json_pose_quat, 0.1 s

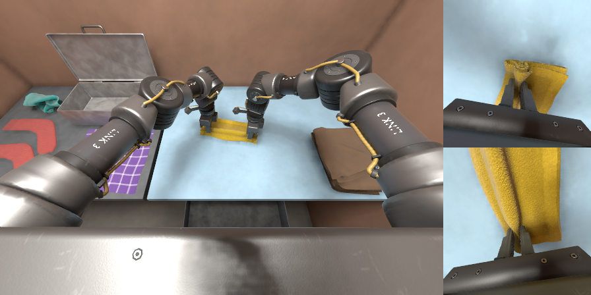R 598 -139 872, 0 0 -100, 98 -18 0, 13. L 637 65 872, 0 0 -100, 98 -18 0, 13. Base. Head 0 57. Camera 117 0 1504, 54 0 -84, 0 -100 0
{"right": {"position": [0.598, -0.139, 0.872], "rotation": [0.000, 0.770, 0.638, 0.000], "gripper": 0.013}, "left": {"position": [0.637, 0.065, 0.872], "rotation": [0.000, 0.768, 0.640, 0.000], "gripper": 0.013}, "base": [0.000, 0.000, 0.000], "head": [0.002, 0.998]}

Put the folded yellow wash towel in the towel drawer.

{"right": {"position": [0.598, -0.142, 0.871], "rotation": [-0.002, 0.769, 0.639, -0.003], "gripper": 0.007}, "left": {"position": [0.636, 0.066, 0.872], "rotation": [-0.001, 0.768, 0.640, 0.000], "gripper": 0.007}}
